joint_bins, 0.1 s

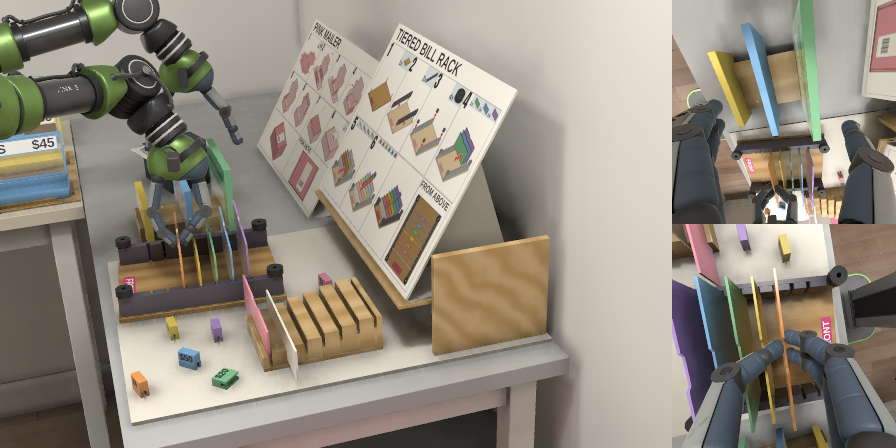R joints -41 17 64 -38 -73 -130, 481 15 92, -15 -31 -94, -99 13 11, 0, tips 0 -7 144, 12 7 146, -12 7 146. L joints 6 3 96 16 -62 154, 551 246 165, 0 0 -100, 96 -28 0, 126, tips 0 75 145, 12 -74 146, -12 -74 147. Torso joints 805. Base. Camera 352 -1324 691, 25 88 -41, 95 -29 -5

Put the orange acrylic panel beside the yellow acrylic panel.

127 127 129 125 129 130 0 128 128 128 128 128 128 128 128 128 128 128 128 128 128 128 255 128 128 128 128 128 128 128 128 128 128 128 128 128
